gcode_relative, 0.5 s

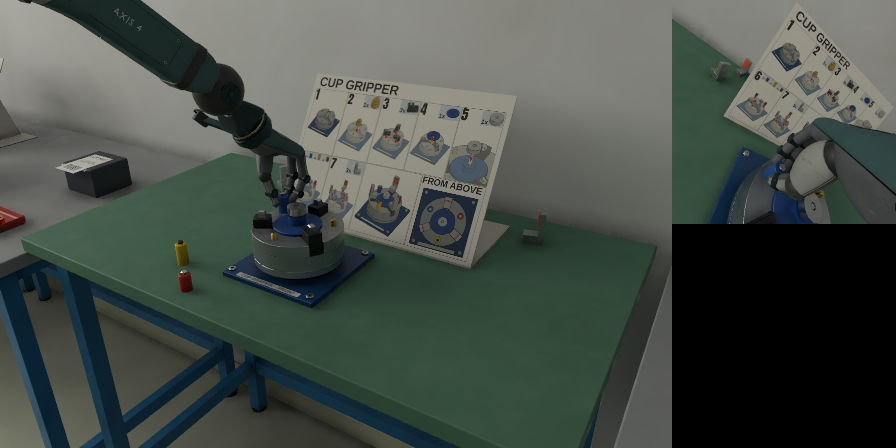R 611 281 109, -2 1 -100, 91 41 -2, 11, tips 15 33 124, 24 59 126, 6 59 125. Base. Camera 483 -649 505, 21 88 -43, 97 -24 -3

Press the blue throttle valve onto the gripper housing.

G91 G1 X-1.0 Y-0.7 Z-14.3 A0.0 B0.0 C0.0 S0.0
M100 (thumb) -0.1 2.3 -2.1
M100 (index) -0.8 -2.2 -1.1
M100 (middle) -0.6 -1.9 -0.9
